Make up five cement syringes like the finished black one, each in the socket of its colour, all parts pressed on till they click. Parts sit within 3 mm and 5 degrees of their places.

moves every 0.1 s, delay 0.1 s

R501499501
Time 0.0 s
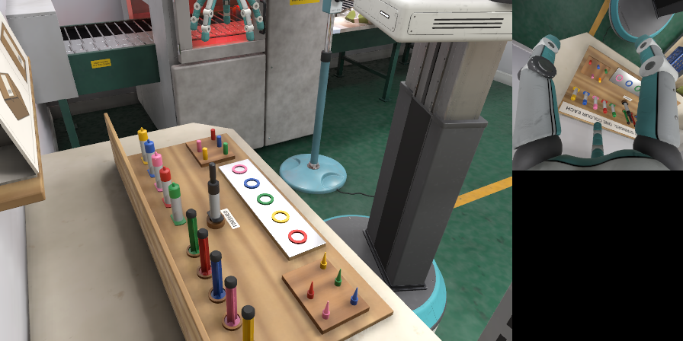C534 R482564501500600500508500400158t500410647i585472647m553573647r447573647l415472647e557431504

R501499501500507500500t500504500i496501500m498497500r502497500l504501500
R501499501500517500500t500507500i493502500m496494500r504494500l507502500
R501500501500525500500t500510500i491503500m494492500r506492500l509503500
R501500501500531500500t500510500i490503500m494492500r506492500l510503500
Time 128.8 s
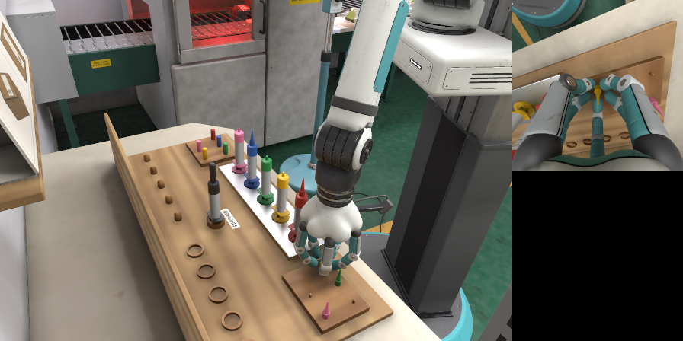C534 R534637375500600500430500429023t500480647i519494646m512516647r488516647l481494647e562485416

Rt500505500i495501500m497496500r503496500l506502500
R501500501t500505500i495501500m497496500r503496500l506501500
Rt500505500i495501500m497496500r503496500l506501500
Rt500505500i495502500m497495500r503496500l506502499
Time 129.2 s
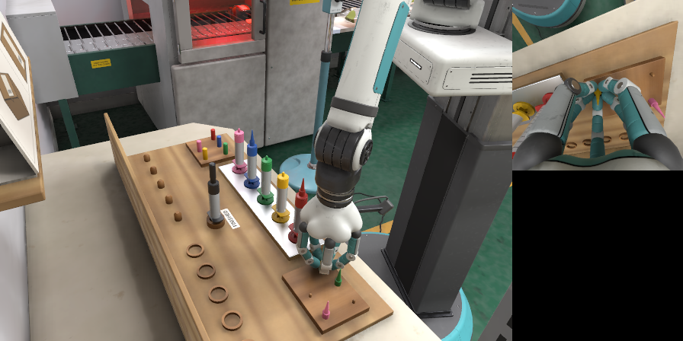C534 R534638375500600500430500429012t500487647i514496647m508512647r492511647l487496647e562485416

Rt500502499i498501499m499498499r501498499l503501498
R501498501t500506496i492503495m494492494r506493494l509503494
Rt500511493i485505490m490487489r510487490l516505490
R500495501t500514491i482506487m488483486r512484487l519506487
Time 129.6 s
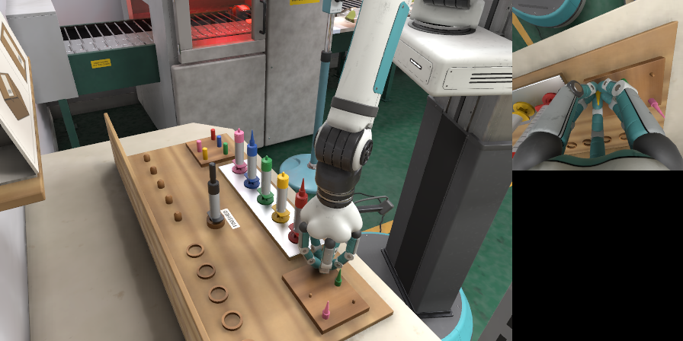C534 R534638375500600500430500429009t500488647i512496647m508510648r493510647l489497647e562485416

R500490501t500513492m489484488r511486489l518506488
R501481501t500510494i487504491m492488491r508489491l514505491
R501471501r508488491l514505490
R501458501t500511493i486504491r509487490
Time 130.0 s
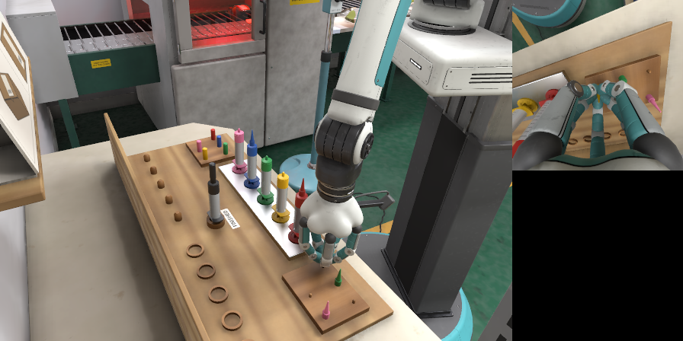C534 R534634375500600500430500429002t500491646i509497645m505507645r495507645l493498645e563482418

R501449502
R498445505
R495447510l515506489
R490452520
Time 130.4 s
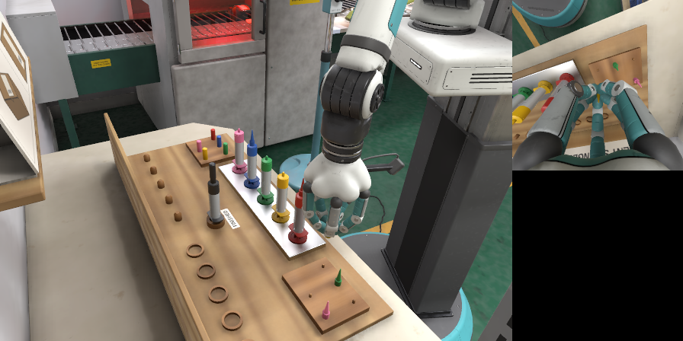C534 R533614376499600499430499429002t500491646i509496645m505508645r495506645l493497645e569469426

R486457530
R481466538
R478476543
R477487547
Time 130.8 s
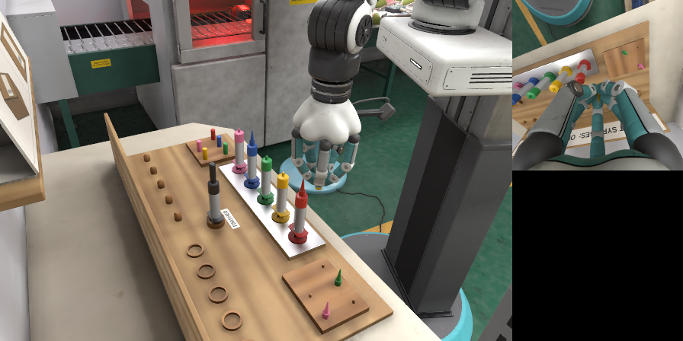C534 R527595387500600499430499429002t500491646i509496645m505508645r495506645l493497645e573457440

R477496547i486506491m493488492
R480507540
R485514530
R492515517
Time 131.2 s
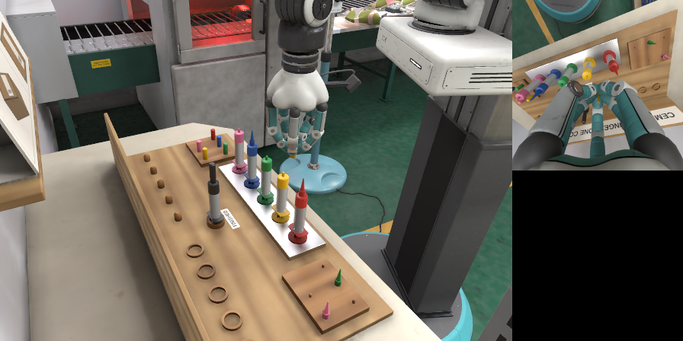C534 R518594406500600499430499429002t500491646i509497645m505508645r495507645l493497645e570454449

R498512507
R501506502
Rt500511493m494487492r509487490l516507489
hold
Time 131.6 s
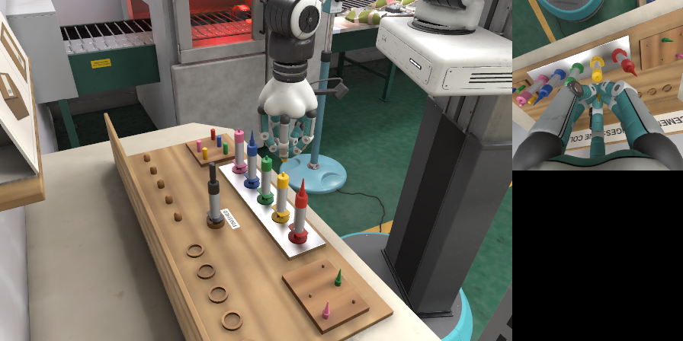C534 R515599410500600500430500429002t500491646i509497645m505508645r495507645l493497645e566456449

hold
hold
R500504502500499500500
R500510503
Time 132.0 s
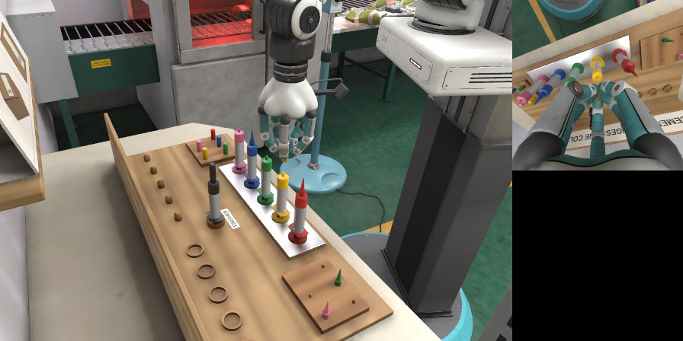C534 R515599410500600500430500429002t500491646i509497645m506508646r496507645l493498645e566456449

R500512502
R501511501500500500500i487506491m494488492r509486489l516507488
R501508501
R501505501
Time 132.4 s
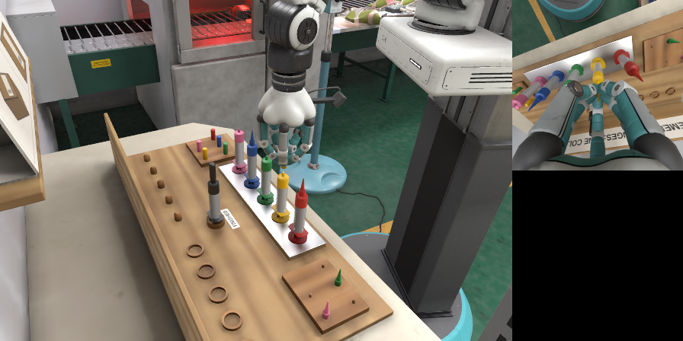C534 R515604411500600500430500428002t500491646i510497645m506508646r496507645l493498645e563459447

R501504501
R501504501
R501503501
R501502501
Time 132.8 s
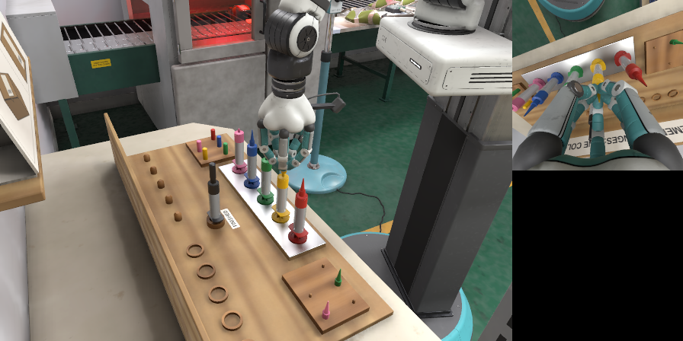C534 R515606411500600500430500428002t500491645i510497645m506508646r496507645l493498645e562460446

R501502501
hold
hold
R501505502t501512493i487507492r508485488l516507488
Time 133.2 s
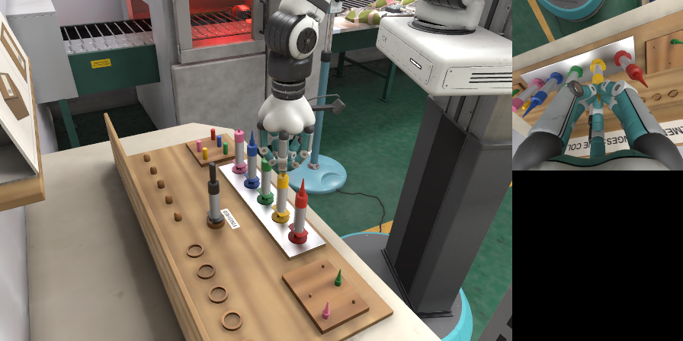C534 R515607411500600500430500428002t500491645i510497645m506508646r496507645l493498645e562460446

R502509502
R502513502t501511492i488506492m495489493
R503516502
R502513502t500510493i484505489m490486489r508488490l514505490
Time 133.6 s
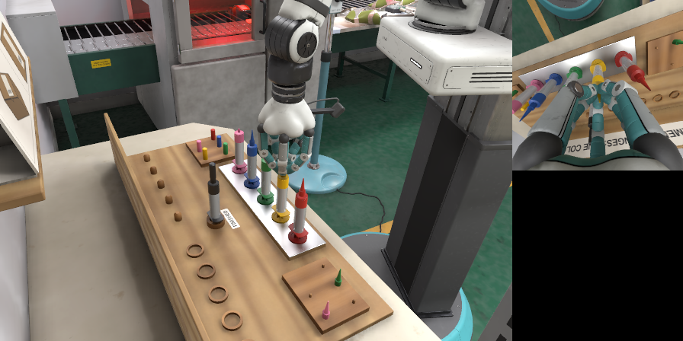C534 R515609411500600499430499428002t500492645i510497645m506508645r496507645l494498644e561461445

hold
hold
R502507502t500505497i492503496m495493496r504494496l508503496
R501503502t500501500i500500501m501500501r501500500l501500500
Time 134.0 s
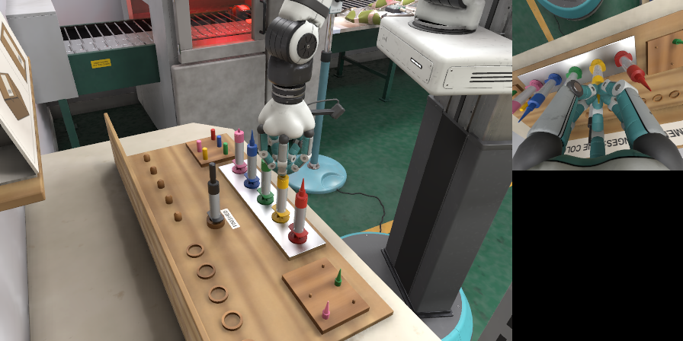C534 R515609411500600499430499428001t500491645i509497644m505507644r495507644l493498644e560462445

R501501502t500499500i501500501m501501501r500501500l499500500
R501498502i501500500m501501500
R501489502t500499499i501500499r500501499l500500499
R501479501i501500499m501501499l500500499
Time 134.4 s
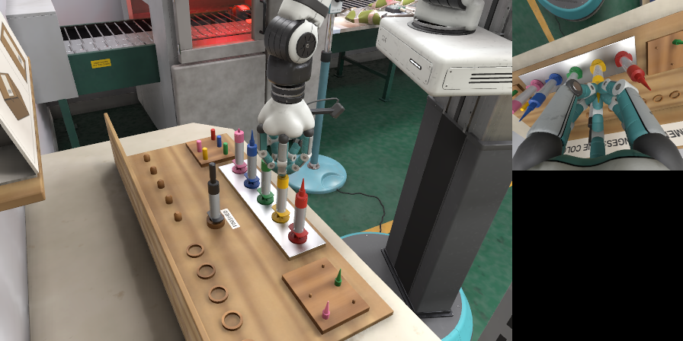C534 R515608411500600500430500428005t500489645i511496646m506509646r495508645l491497645e561461445

R502465499500498500500t500495500i505499500m503504500r497504500l496498500
R505459494500495500500t500492501i507498501m505505501r495506501l491498501
R513469478500494500500m504505501r495506501
R521485463501493500500i504499501r496505502l493498502
